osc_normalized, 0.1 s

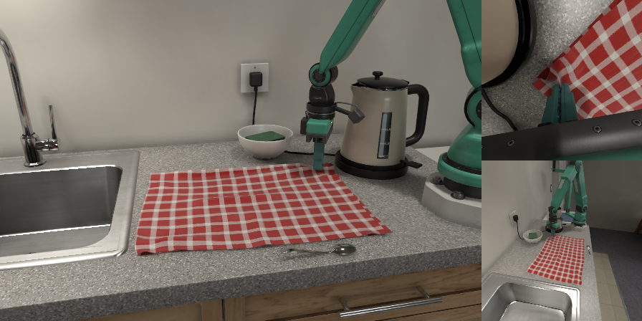R 325 17 27, -2 0 -100, -24 97 0, 2. Camera -6 842 400, 52 -76 -38, -83 -56 -1

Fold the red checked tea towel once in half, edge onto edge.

[0.005, -0.012, 0.000, -0.001, 0.009, -0.008, 1.00]
